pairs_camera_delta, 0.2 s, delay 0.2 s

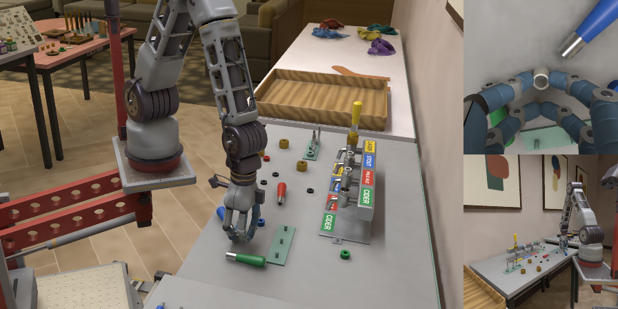R 24 193 1115, -1 90 44, 47 -38 80, 13, tips 18 -14 146, 18 15 146, -18 6 144, -18 -6 144. Base. Camera 700, 2 -89 -45

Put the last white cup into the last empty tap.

position x=+1 y=-10 z=-4 grip=-13 thumb thumb_x=+0 thumb_y=+4 thumb_z=-1 index index_x=+0 index_y=-6 index_z=-2 middle middle_x=+0 middle_y=+0 middle_z=+1 ring ring_x=+0 ring_y=-1 ring_z=+1
